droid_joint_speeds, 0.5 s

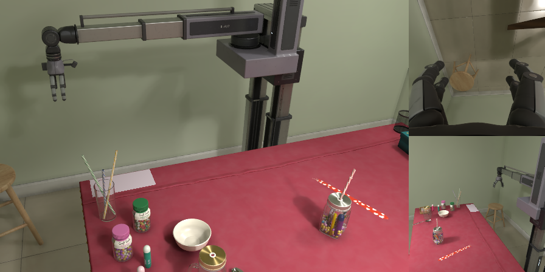R joints -1 165 253 0 -89 -86, 953 15 973, 2 -1 -100, 5 100 0, 120, tips 18 -68 147, 18 68 147, -18 68 147, -18 -68 147. Torso joints 889. Camera 901 1666 1648, -31 -81 -50, -94 35 3

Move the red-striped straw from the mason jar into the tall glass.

[-0.25, -0.114, -0.119, -0.07, 0.26, 0.90, 0.31, 0.000, 0.017, 0.000, 0.000, -0.033, 0.000, 0.000, -0.033, 0.000, 0.000, 0.034, 0.000, 0.000]
